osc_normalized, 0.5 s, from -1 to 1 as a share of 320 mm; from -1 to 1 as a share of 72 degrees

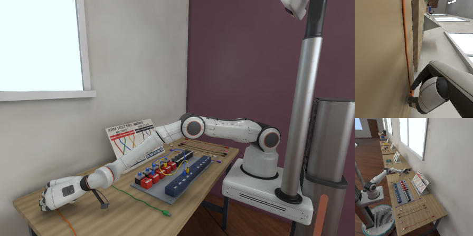R 806 597 14, 83 -4 -56, 13 99 11, 8, tips 16 45 176, 22 88 178, 8 62 106, -14 57 94, -30 56 84. Base. Camera -4 864 533, 52 -83 -19, -84 -54 2

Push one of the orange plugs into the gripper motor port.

[0.000, 0.000, 0.000, 0.000, 0.000, 0.000, 0.98, -0.001, 0.015, 0.001, 0.005, -0.020, 0.002, 0.000, 0.000, 0.000, 0.000, 0.000, 0.000, 0.000, 0.000, 0.000, 0.000, 0.000, 0.000]
